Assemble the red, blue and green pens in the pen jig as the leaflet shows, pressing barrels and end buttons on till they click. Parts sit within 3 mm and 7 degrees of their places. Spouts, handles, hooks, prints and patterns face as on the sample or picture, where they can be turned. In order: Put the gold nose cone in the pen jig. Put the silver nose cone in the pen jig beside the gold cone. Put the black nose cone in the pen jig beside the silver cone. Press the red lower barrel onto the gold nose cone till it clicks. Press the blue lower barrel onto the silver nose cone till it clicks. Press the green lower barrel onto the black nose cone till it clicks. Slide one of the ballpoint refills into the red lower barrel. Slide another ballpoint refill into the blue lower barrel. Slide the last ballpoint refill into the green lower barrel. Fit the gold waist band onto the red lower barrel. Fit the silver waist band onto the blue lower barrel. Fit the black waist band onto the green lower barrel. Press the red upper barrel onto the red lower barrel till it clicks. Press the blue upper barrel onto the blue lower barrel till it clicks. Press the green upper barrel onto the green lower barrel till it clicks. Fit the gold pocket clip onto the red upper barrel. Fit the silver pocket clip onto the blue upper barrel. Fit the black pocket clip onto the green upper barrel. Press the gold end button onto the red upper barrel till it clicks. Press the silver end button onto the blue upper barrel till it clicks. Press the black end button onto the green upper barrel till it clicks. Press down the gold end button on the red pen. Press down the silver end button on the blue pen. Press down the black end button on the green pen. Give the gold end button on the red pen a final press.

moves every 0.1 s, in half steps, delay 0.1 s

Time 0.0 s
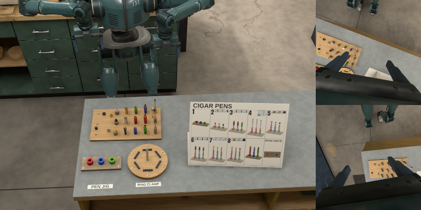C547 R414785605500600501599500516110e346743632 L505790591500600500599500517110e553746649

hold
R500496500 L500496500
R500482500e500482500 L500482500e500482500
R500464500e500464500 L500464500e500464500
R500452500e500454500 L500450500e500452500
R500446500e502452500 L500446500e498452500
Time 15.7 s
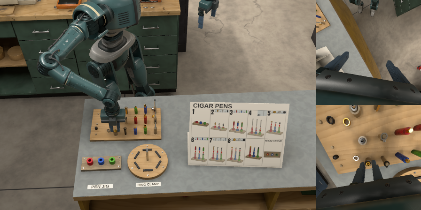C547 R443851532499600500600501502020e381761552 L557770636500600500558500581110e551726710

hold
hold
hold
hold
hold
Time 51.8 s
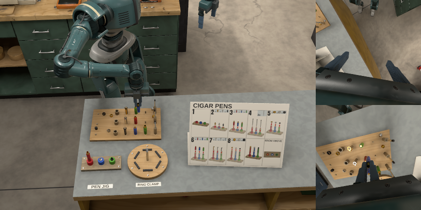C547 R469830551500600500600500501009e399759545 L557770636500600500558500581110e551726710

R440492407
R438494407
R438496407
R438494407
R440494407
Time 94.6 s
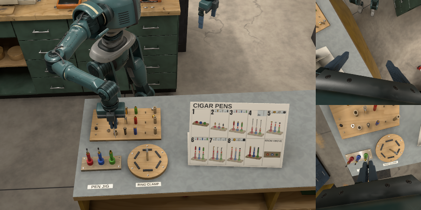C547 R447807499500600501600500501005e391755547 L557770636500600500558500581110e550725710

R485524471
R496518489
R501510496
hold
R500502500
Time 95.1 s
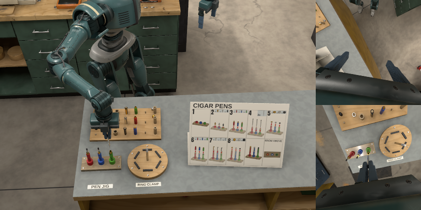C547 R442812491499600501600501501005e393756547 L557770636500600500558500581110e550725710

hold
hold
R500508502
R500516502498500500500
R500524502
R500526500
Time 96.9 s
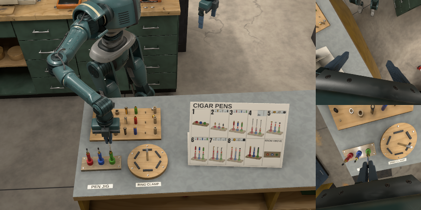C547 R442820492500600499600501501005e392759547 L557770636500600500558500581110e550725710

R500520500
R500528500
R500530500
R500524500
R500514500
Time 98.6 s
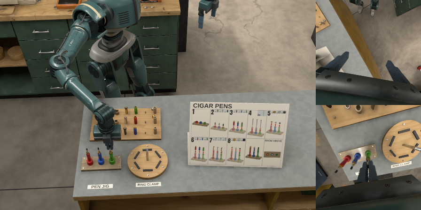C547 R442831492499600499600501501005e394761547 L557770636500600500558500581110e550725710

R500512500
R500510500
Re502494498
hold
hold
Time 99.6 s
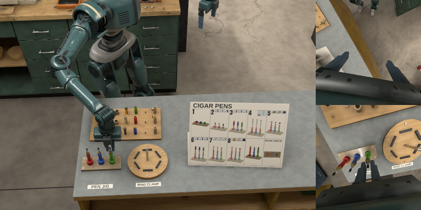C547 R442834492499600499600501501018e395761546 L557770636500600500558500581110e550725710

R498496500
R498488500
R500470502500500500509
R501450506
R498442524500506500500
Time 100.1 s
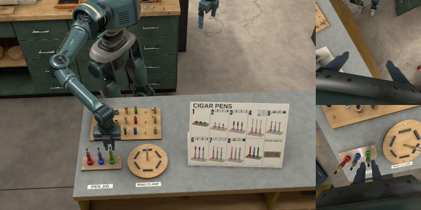C547 R442831492500600499600500501020e394760547 L557770636500600500558500581110e550725710

R494448550502512500500
R490472573502516500500
R489502591502520500500
R489526602500522500500
R491540606502522500500
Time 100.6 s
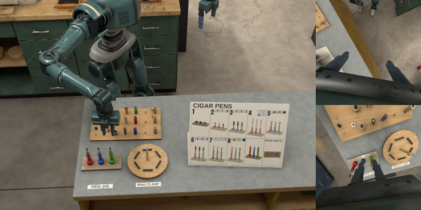C547 R441822506499600499600501490027e382759551 L557770636500600500558500581110e550725710

R491544606502522498500
R489546604502524498500
R489548604502524500500
R489548604502522500500
R489548602502522500500
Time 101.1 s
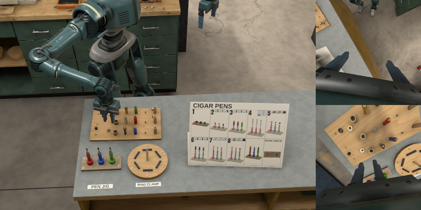C547 R438832533499600499595501470027e370760558 L557770636500600500558500581110e550725710

R490552598502522500500
R492554588502520500500
R494554572502516498500
R495548552502512498500
R497538530
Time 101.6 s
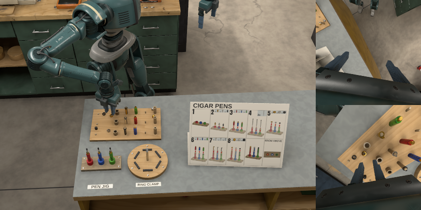C547 R436846557499600500589501454027e368761559 L557770636500600500558500581110e550725710

R498526514500502500500
R499514504
R500506500
hold
hold
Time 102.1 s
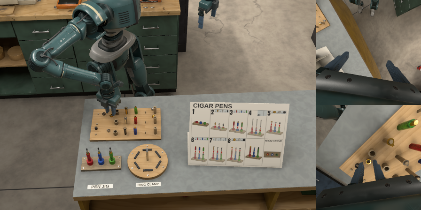C547 R435852561499600500587501451027e370761558 L557770636500600500558500581110e550725710

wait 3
R500506498
R500514498
R500520500
R500522502
R500516500
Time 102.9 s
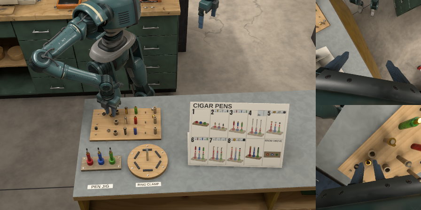C547 R435855561499600500587501451027e371762557 L557770636500600500558500581110e550725710

R500510500
hold
hold
hold
R500500500500502502485
hold
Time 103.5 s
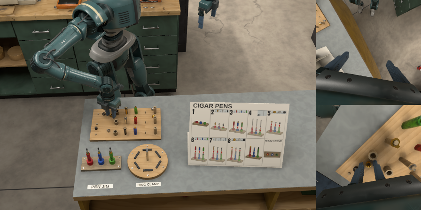C547 R435857561499600500587501451027e373762556 L557770636500600500558500581110e550725710

R500500498500500500500
hold
R500500500
hold
hold
hold
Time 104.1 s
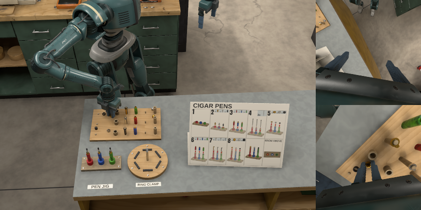C547 R435857560499600500587501451015e373762556 L557770636500600500558500581110e550725710

R500492500
R500480500
R499458496
R498438488500498500500
R493424468500494500500e461494530
R486420449500488500500e460500532 Le500504500
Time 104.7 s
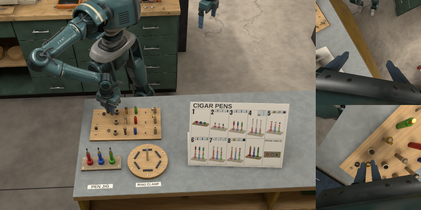C547 R435849559499600500587501451015e369761559 L557770636500600500558500581110e550725710

R480430428500484500500
R476442411500480500500
R474458402500480502500
R475466396500478500500
R475470394500478500500
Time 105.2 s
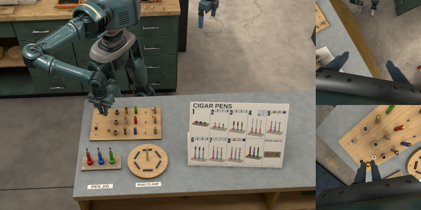C547 R430832541499600500593501464015e362760564 L557770636500600500558500581110e550726710

R473472394498476500500
R473474396498476502500
R473474396498478502500
R473476394500478500500
R473482396500478500500
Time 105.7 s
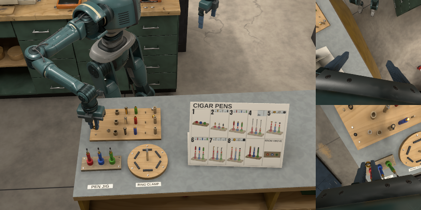C547 R423825513499600500599501484015e367760560 L557770636500600500558500581110e550726710

R477494407498480500500
R480506424498482502500
R486514449498488502500
R492518472498494502500e518498489
R498516489e507496495
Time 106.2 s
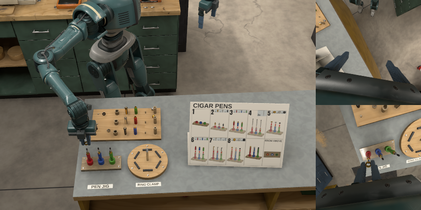C547 R417824492500600501600500500015e377760553 L557770636500600500558500581110e550726710

R501510496e503498496
R500504500500500500500e500500498
Re498500500
R500500500
hold
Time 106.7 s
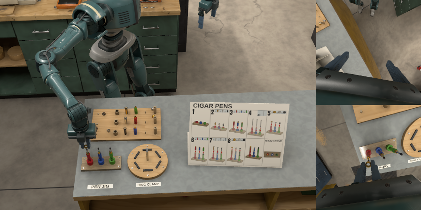C547 R417826491499600500600501501015e378760553 L557770636500600500558500581110e551725710

hold
R500512500
R500526500
R500536500
R500538500
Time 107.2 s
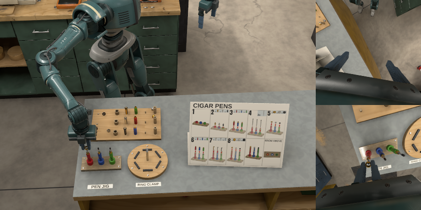C547 R417830490499600500600501501015e379760552 L557770636500600500558500581110e551725710

R500534500
R500526500
R500518500
R500516500
R500514500
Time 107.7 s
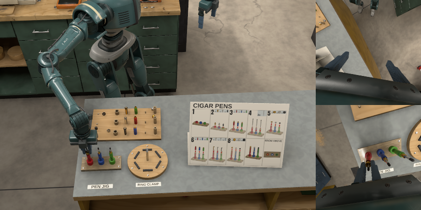C547 R417837490499600500600501501015e380762552 L557770636500600500558500581110e551725710

R500510500
hold
hold
hold
R500500500500500500512
hold
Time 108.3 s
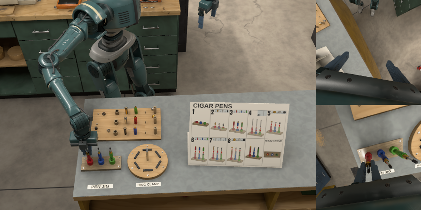C547 R417839490499600500600501501015e381762552 L557770636500600500558500581110e551725710

hold
hold
R500496500
R500486500
R500468500
R500444500
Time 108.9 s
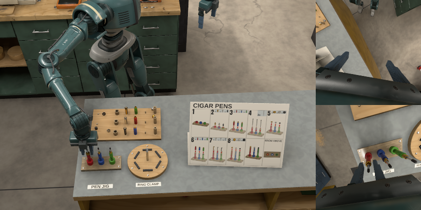C547 R417837490499600500600501501027e381762552 L557770636500600500558500581110e551725710

R503428509500498500500
R507422521500496500500
R514442541500492500500
R524476565500486500500
R531512584502480500500
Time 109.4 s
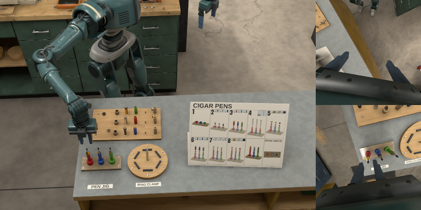C547 R418821495499600500600501504027e375759555 L557770636500600500558500581110e551725710

R533540593502480500500
R535556593502480500500e477506516
R536560591500480498500e484510512 Le500504500
R534564589500480498500
R532568586500482498500
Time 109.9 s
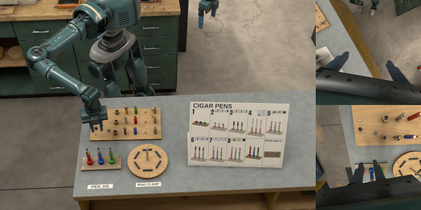C547 R426829515499600500598501520027e368760559 L557770636500600500558500581110e551726710

R526574577502484500500
R523570558502488500500
R514560539500492500500
R509546522
R503528509500498500500
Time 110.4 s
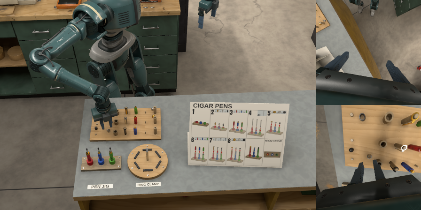C547 R433848535499600500594501534027e370761557 L557770636500600500558500581110e551726710

R502514502
R500506500
hold
hold
hold
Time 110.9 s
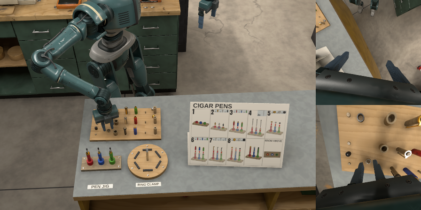C547 R434852536499600500594501535027e372762556 L557770636500600500558500581110e551726710

R500506500
R500512500
R500520502
R502522502
R500518500
R500510498
